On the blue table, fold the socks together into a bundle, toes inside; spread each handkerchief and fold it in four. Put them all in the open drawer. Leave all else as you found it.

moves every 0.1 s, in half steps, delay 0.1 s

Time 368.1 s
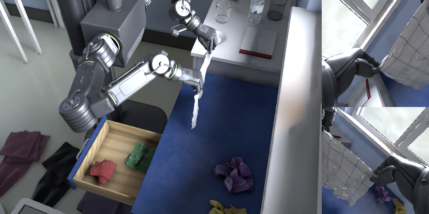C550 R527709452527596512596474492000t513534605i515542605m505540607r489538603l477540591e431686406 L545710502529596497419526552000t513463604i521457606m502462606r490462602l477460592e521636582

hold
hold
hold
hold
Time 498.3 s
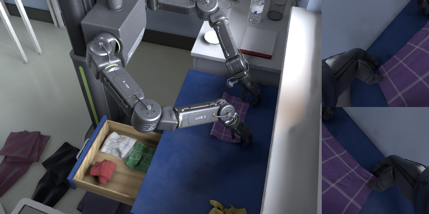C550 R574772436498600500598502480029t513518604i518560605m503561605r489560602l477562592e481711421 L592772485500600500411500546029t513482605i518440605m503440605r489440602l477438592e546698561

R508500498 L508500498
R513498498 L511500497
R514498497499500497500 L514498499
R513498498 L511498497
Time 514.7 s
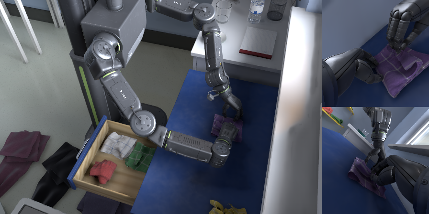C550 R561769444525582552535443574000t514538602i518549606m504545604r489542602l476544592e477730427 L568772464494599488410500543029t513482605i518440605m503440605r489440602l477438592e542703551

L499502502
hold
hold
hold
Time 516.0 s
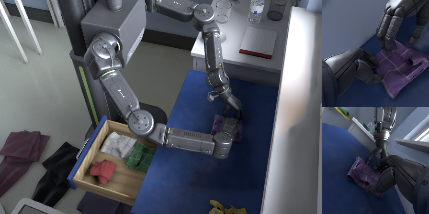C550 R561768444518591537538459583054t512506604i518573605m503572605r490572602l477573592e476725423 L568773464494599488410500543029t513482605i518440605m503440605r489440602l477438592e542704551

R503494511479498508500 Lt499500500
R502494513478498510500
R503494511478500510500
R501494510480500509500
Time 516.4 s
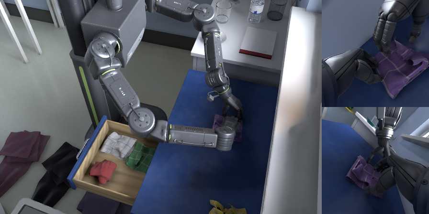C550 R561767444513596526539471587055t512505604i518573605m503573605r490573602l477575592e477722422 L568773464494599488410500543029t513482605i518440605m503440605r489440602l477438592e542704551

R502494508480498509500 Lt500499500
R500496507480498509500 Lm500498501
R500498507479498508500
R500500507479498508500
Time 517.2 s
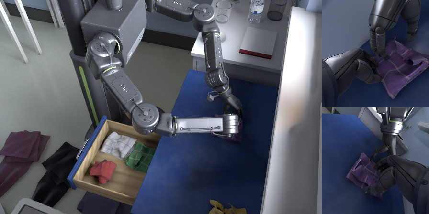C550 R561767446502600504539495592055t512505604i518573605m503573605r490573602l477575592e480716423 L568773464494599488410500543028t513481605i518440605m503440605r489440602l477438592e542704551

hold
L499502502
Lm499498501
hold
R496500502500498500500
R496506502500496500500 L498500503t500501500
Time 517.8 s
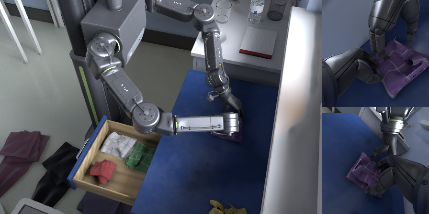C550 R561767446501600503540497592055t512505604i518573605m503573605r490573602l477575592e481716423 L568773464494599488410500543028t513481605i518440605m503440605r489440602l477438592e542704551

R493512503501494498500
R490520501501494498500 L499502502
R487524494 L499502502m500498501
R486518484
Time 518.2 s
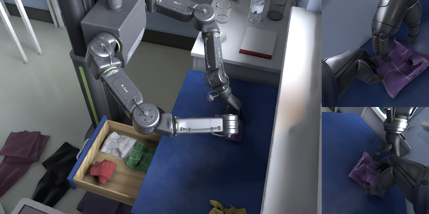C550 R560770446502600504537496593055t512505604i518573605m503573605r490573602l477575592e480717423 L568773464494599488410500543029t513482605i518440605m503440605r489440602l477438592e542704551

R485510474
R487502468 Lm501498501
R486500466
R486498466e497492493
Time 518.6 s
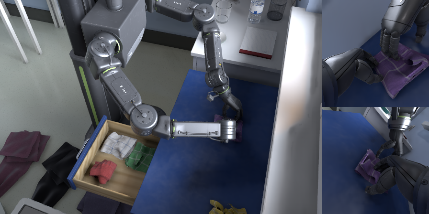C550 R558771441502600504536496593055t512505604i518573605m503573605r490573602l477575592e479718422 L568773464494599488410500543029t513482605i518440605m503440605r489440602l477438592e542704551

R486498466
R486498466 Lm500497501
R486500466
R486500466
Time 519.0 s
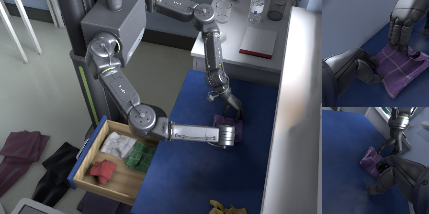C550 R556771435502600504536496593055t512505604i518573605m503573605r490573602l477575592e477717421 L568773464494599488410500543029t513482605i518440605m504440605r489440602l477438592e542704551

R486500466 Lt500499500
R486500466 Lm499498501
R486500466
R486498466e500488496
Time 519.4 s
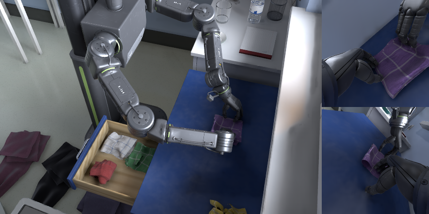C550 R554772429502600504536496593055t512505604i518573605m503573605r490573602l477575592e476717420 L568773464494599488410500543029t513481605i518440605m503440605r489440602l477438592e542704551

R488494467e503482495
R488488469e503478495
R491480473e503478495 Lt500501500
R493472481e501476494
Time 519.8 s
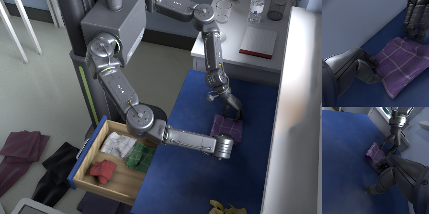C550 R552771424502600504536496593055t512505604i518573605m503573605r490573602l477575592e475715419 L568772464494599488410500543029t513481605i518440605m503440605r489440602l477438592e542704551

R495466490
R497468498
R497476501
hold
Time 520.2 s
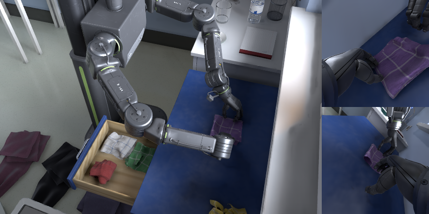C550 R551766422502600504537496593055t512505604i518573605m503573605r490573602l477575592e475711417 L568773464494599488410500543029t513482605i518440605m503440605r489440602l477438592e542704551

hold
hold
hold
R503492511499498502500t500505500i500496500m500496500r500496500l500496500 L500484507497500501500m500498501
R505486522t500510500i500490500m500490500r500490500l500490500 L500464512496502500500
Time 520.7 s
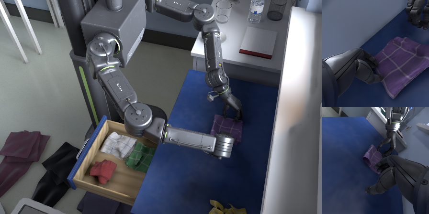C550 R551765422502600504536496593055t512505604i518573605m503573605r490573602l477575592e474710417 L568772464494599488410500543029t513482605i518440605m503440605r489440602l477438592e542704551

R513482541t500513500i500487500m500488500r500488500l500488500 L504438521494504499500m500499500
R516484554497500501500t500502500i500499500m500499500r500494500l500495500 L504420531493504500500m500501499e520450548
R522488567t501508499i500497499m500499499r500495500l500496500 L505414545490506501500m500502499
R526494577497500501500t500502500i500496500m500496500r500497500l500497500 L507416558486506503500
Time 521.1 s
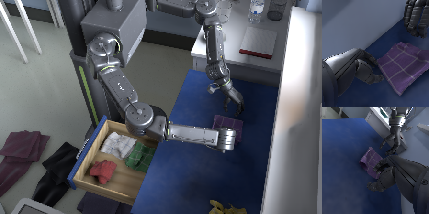C550 R553763428501600503536497593037t512515604i518565605m503564605r490563602l477565592e475710417 L569763467494599484410502544030t513482605i518440605m503439606r489440602l477438592e544700556

R528500581496500502500t500503500i500495500m500495500 L506424570485508505500
R529502583t500502500i500496500m500496500 L505428576482510506500
R528502581496500500500t500507499i500498500m500499500 L503430579481510507500
R524502576t500501500i500499500m500499500e528496520 L501430578480510509500e501472609
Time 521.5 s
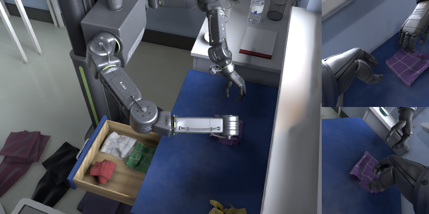C550 R558763440500600501536499593029t513518604i518560605m503560605r490560602l477561592e479710420 L570751477491597476412504548029t513482605i518440605m503440605r489440602l477438592e548693571

R522504567498500499500t500504500i500498500m500498500e530498521 L499426574480510509500
R519506561t500498501i500500501m500499500 L495422570479510511500
R516512554 L491420565478512512500
R515514549i500501500 L487418563477514514500
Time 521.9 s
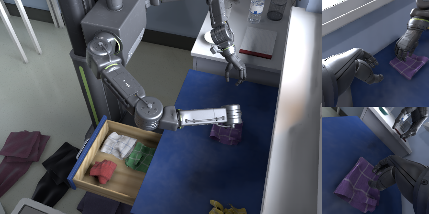C550 R562764451500600500536500593025t513521604i518559606m503559605r490560602l477561592e483710423 L570738489485593466415506552029t513482605i518440605m503440605r489440602l477438592e548688589

R513520543 L485418559475514518500
R510522537 L483418555475514518500
R509520527 L484430544478512517500
R505514519 L485448533483510513500
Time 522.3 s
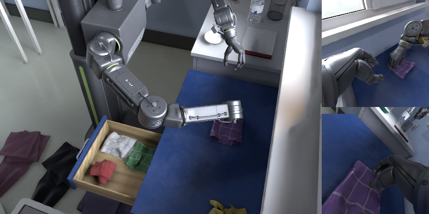C550 R565768458500600500536500593026t513520605i518559605m503559605r490560602l477561592e486712426 L567725498474586456419505558029t513482605i518440605m503440605r489440602l477438592e545686604

R503508511 L490468520
R500504504
hold
hold
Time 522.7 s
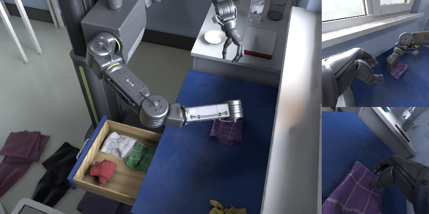C550 R565769460500600500536500593026t513520605i518559605m503559605r490560602l477561592e487713427 L566720501469582452420505560029t513482605i518440605m503440605r489440602l477438592e543686610

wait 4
R497500498 L497500498
hold
hold
R497498501
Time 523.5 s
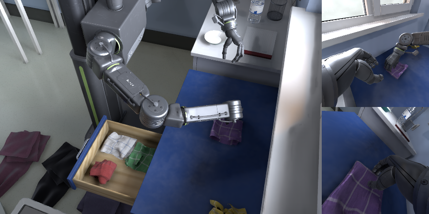C550 R565769460500600500536500593026t513520605i518559605m503559605r490560602l477561592e487713427 L566720501469582452420505560029t513482605i518440605m503440605r489440602l477438592e543686610

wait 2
R499504502
R501508503
R500512504
R500512504500502500500
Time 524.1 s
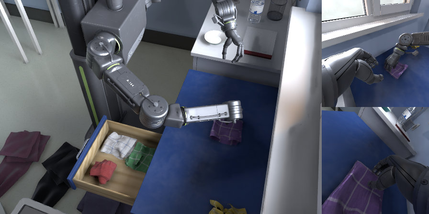C550 R565770460500600500536500593026t513520605i518559605m503559605r490560602l477561592e487713427 L566720501469582452420505560029t513482605i518440605m503440605r489440602l477438592e543686610

hold
R499504502
hold
hold
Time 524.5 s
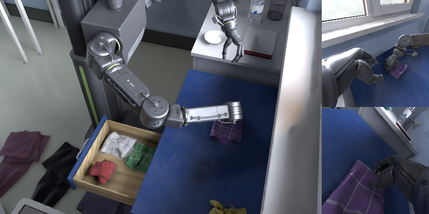C550 R566772460500600500537500593026t513520605i518559605m503559605r490560602l477561592e488714428 L566720501469582452420505560029t513482605i518440605m503440605r489440602l477438592e543686610

hold
R497500501
R497502501
R497504501
R499504502
R499506502
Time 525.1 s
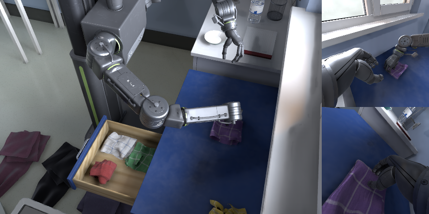C550 R565772460500600500537500593026t513520605i518559605m503559605r490560602l477561592e488714428 L566720501469582452420505560029t513482605i518440605m503440605r489440602l477438592e543686610

R497506501
R497506501
hold
Rm500501501
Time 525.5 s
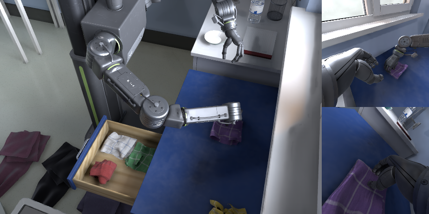C550 R566773460500600500537500593026t513520605i518559605m503559605r490560602l477561592e488715428 L565720501469582452420505560029t513482605i518440605m503440605r489440602l477438592e543686610

hold
Rt500499500
Rm500502501
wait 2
Rt500505500i500496500m500496500r500495500l500495500
R497506498
R496504495t500505500i500496500m500496500r500495500l500495500
R494504494t500505500i500495500m500496500r500495500l500494500
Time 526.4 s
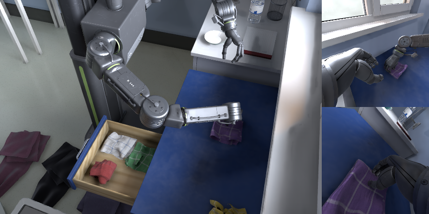C550 R566773460500600500537500593021t513522605i518556605m503555605r490556602l476557592e488715428 L565720501469582452420505560029t513482605i518440605m503440605r489440602l477438592e543686610

R495504492t500505500i500495500m500496500r500495500l500494500
R494504494t500505500i500495500m500496500r500495500l501494500
R494504494t500506500i500494500m500496501r500495500l501494500
R494504494t500506500i500494500m500495501r500495500l500494500
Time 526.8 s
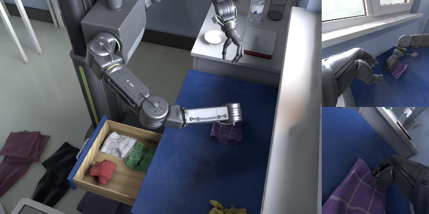C550 R565773459500600500537500593013t513526605i518552606m503551605r490550602l477550592e487715428 L565720501469582452420505560029t513482605i518440605m503440605r489440602l477438592e543686610

R495506492t500507499i500493499m500495500r500495500l500495500
R494506491t500507499i500493499m500494499r500495500l500494500
Rt500507499i500493499m500494499r500495500l500494500
R496504495m500495500r500494500
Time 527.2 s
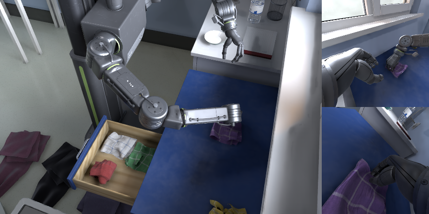C550 R565773458500600500537500593002t512531605i518546606m503546605r490545602l476544592e487715427 L565720501469582452420505560029t513482605i518440605m503440605r489440602l477438592e543686610

Rt500504500i500494499m500495500r500494500
Rt500502499i499498499m500494499
R497506498t500506498i499497499m500498499
Rt501515495i499493497m501496498
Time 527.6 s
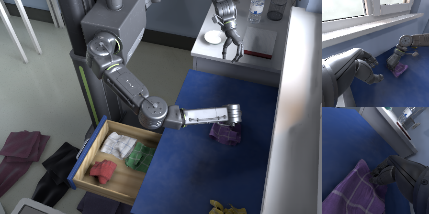C550 R565772458500600500537500593001t512529606i518543606m503542606r489539603l476540592e487715427 L565720501469582452420505560029t513482605i518440605m503440605r489440602l477438592e543686610

Rt502524492i499490496m501495497
Rt503528489i499488495m501493497
hold
hold
Rt503527489r501496497
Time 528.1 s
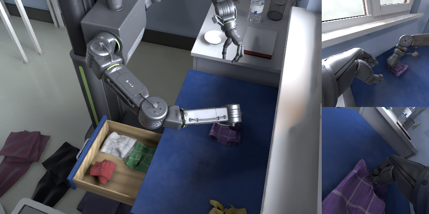C550 R565772458500600500537500593000t513531606i520541605m504542606r489540603l476540592e487715427 L565720501469582452420505560029t513482605i518440605m503440605r489440602l477438592e543686610

hold
Rr501496498
hold
hold
Rt503528488m500492496
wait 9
R495498497
R494490494
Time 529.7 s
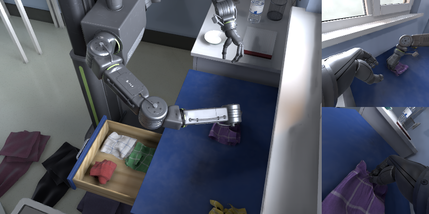C550 R565773458500600500537500593000t512531606i521540605m504542606r490537602l476540592e487715427 L565720501469582452420505560029t513482605i518440605m503440605r489440602l477438592e543686610

R494478491500498500500
R495466490
R493458489
R493456489
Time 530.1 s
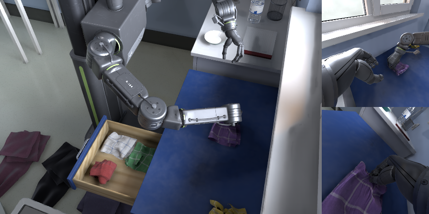C550 R564769456500600500536500593000t512531606i521540605m504542606r490537602l476540592e486714426 L566720501469582452420505560029t513482605i518440605m503440605r489440602l477438592e543686610

R493462489
R494472491
R495482497
hold
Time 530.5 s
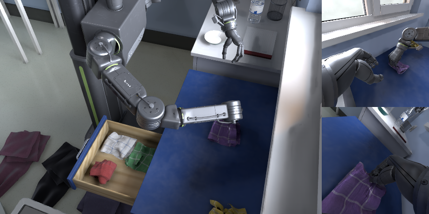C550 R563764455500600500536500593000t512531606i521540605m504542606r490537602l476540592e485711424 L566720501469582452420505560029t513482605i518440605m503440605r489440602l477438592e543686610

hold
hold
hold
R495486492
R489470484
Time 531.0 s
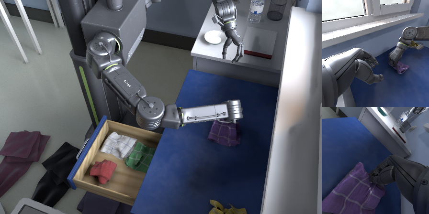C550 R563763454500600500536500593000t512531606i521540605m504542606r490536602l476540592e484711424 L566720501469582452420505560029t513482605i518440605m503440605r489440602l477438592e543686610

R482450472500502500500
R474438465
R466432460e468466471
R459430460
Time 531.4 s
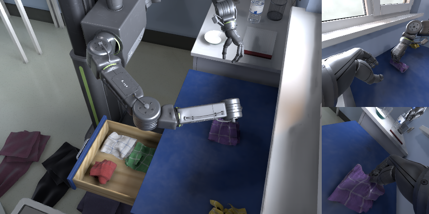C550 R560755450500600500537500593000t512532606i521540605m504543606r490536601l476540592e482708421 L566720501469582452420505560029t513482605i518440605m503440605r489440602l477438592e543686610

R448434466
R440440472
R431448474
R424456474
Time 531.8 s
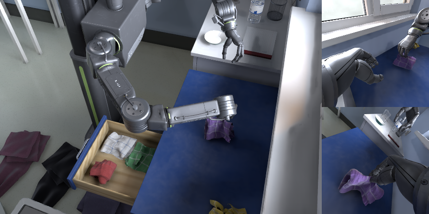C550 R552745444500600500537500593000t512532606i521540605m504543606r490536601l476540592e474703415 L566720501469582452420505560029t513482605i518440605m503440605r489440602l477438592e543686610

R419470476
R414480475
R413488477
R411492476500498500500
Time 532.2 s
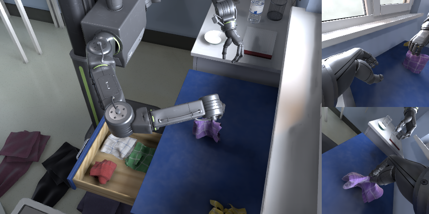C550 R539740440500600500537500593000t512532606i521540605m504543606r490536601l476540592e462701410 L565720500469582452420505560029t513482605i518440605m503440605r489440602l477438592e543686610

R410492478
R409494479
R410496482501496503500
R410496482
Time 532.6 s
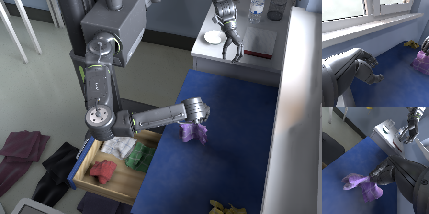C550 R525739436501600500536500593000t512532606i521540605m504543606r490536601l476540592e447700406 L565720500469582452420505560029t513482605i518440605m503440605r489440602l477438592e543686610

R411496485
R412498486500496500500
R425498489
R441498492
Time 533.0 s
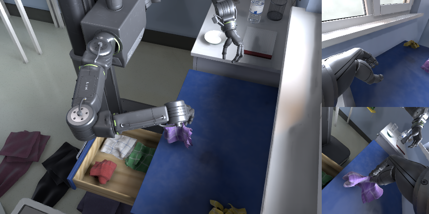C550 R510738433501600500534500594000t512532606i521540605m504543606r490536601l476540592e433698406 L565720500469582452420505560029t513482605i518440605m503440605r489440602l477438592e543686610

R465500495
R482500498
hold
hold
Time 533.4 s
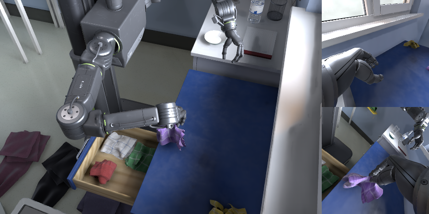C550 R505738432501600500533500594000t512532606i521540605m504543606r490536601l476540592e426696406 L565720500469582452420505560029t513482605i518440605m503440605r489440602l477438592e543686610

hold
hold
hold
R501498503
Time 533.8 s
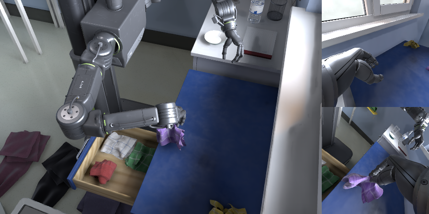C550 R504738432500600500533500594000t512532606i521540605m504543606r490536601l476540592e425696406 L565720500469582452420505560029t513482605i518440605m503440605r489440602l477438592e543686610

hold
hold
hold
hold
hold
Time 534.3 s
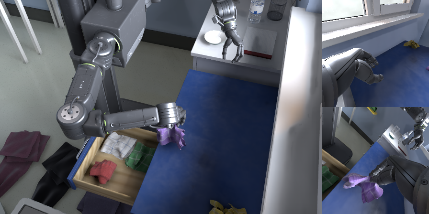C550 R505738433500600500533500594000t512532606i521540605m504543606r490536601l476540592e426696406 L565720500469582452420505560029t513482605i518440605m503440605r489440602l477438592e543686610

hold
R489498495
R475498487
R456498475
R443498467
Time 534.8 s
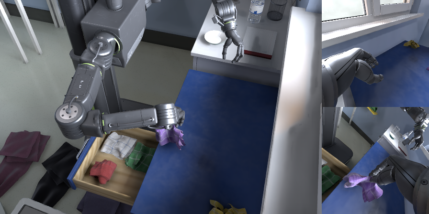C550 R503738431500600500533500594000t512532606i521540605m504543606r490536601l476540592e424696407 L566720500469582452420505560029t513482605i518440605m503440605r489440602l477438592e543686610

R437498461499500502500
R435498460
R435498457
R435498457
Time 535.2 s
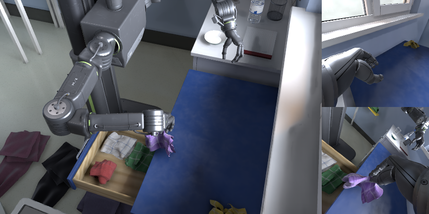C550 R493738425500600500533500594000t512532606i521540605m504543606r490536601l476540592e415694409 L565720500469582452420505560029t513482605i518440605m503440605r489440602l477438592e543686610

R435498457
R435498457e457470520
R436498458e461458521
R436498456e469448521 Le499494502
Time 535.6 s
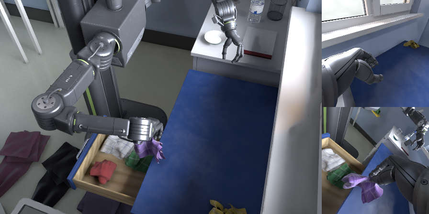C550 R482738417500600500533500594000t512532606i521540605m504543606r490536601l476540592e407691412 L565720500469582452420505560029t513482605i518440605m503440605r489440602l477438592e543686610

R437498457e473446521
R438500455e479450520
R440510456e487450518
R442522457502500501500e496452514
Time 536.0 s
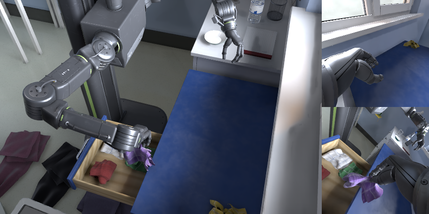C550 R472738410500600500533500594000t512532606i521540605m504543606r490536601l476540592e401682416 L565720500469582452420505560029t513482605i518440605m503440605r489440602l477438592e543685609

R447534460e504458509
R450542462
R457550467
R461558471
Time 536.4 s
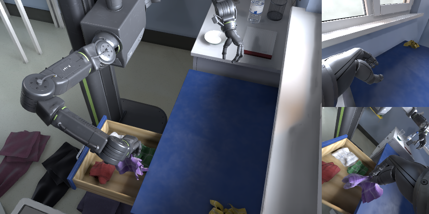C550 R463744403500600501533499594000t512532606i521540605m504543606r490536601l476540592e401675417 L565720500469582452420505560029t513482605i518440605m503440605r489440602l477438592e543685609

R471564478
R480568483
R488572488
R491574492
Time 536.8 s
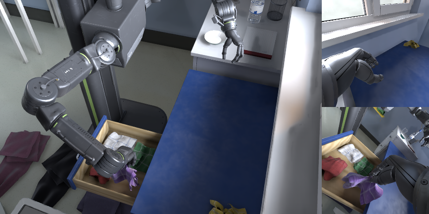C550 R459755399500600501533499594000t512532606i521540605m504543606r490536601l476540592e402677416 L565720500469582452420505560029t513482605i518440605m503440605r489440602l477438592e543685609

R495576497
R498574503
R504566521
R512558538
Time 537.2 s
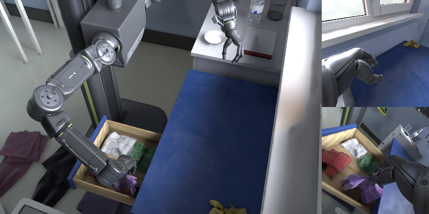C550 R458768398499600501533499594000t512532606i521540605m504543606r490536601l476540592e405683413 L565720500469582452420505560029t513482605i518440605m503440605r489440602l477438592e543685610

R516554550
R517554553
R515556549
R512560542
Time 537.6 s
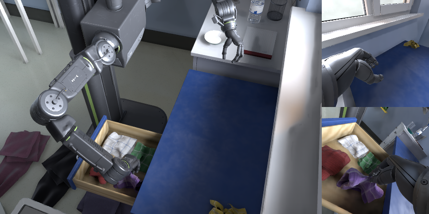C550 R461777406499600501533500594000t512532606i521540605m504543606r490536601l476540592e407686412 L565720500469582452420505560029t513482605i518440605m503440605r489440602l477438592e543685610

R510566534501500498500
R507568528504500498500
R505558519504500498500
R502544513504500498500
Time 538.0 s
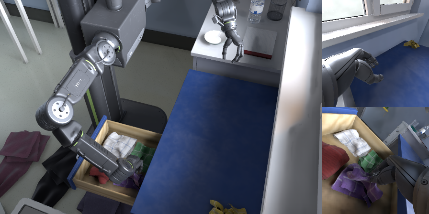C550 R462788411500600502533498594000t512532606i521540605m504543606r490536601l476540592e411691410 L565720500469582452420505560029t513482605i518440605m503440605r489440602l477438592e543685609

R500526507
hold
hold
hold
